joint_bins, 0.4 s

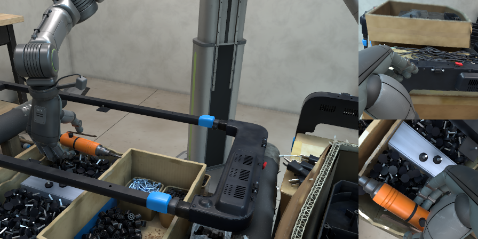R joints -2 60 70 63 -85 27, 340 -711 153, -51 47 -72, 49 -53 -69, 49, tips 17 24 148, 25 91 149, 5 90 149, -15 91 145, -33 94 130. L joints 35 20 74 70 -79 -10, 708 167 308, -26 -60 -76, -86 50 -10, 114, tips 18 13 147, 25 -124 148, 5 -124 149, -15 -125 145, -33 -123 122. Torso joints 830. Camera 1112 -763 596, -81 38 -46, 41 91 4

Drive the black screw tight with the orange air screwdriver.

128 128 128 128 128 128 91 128 131 128 128 124 128 128 124 128 128 123 128 128 125 128 128 128 128 128 128 128 255 128 128 128 128 128 128 128 128 128 128 128 128 128 128 128 128
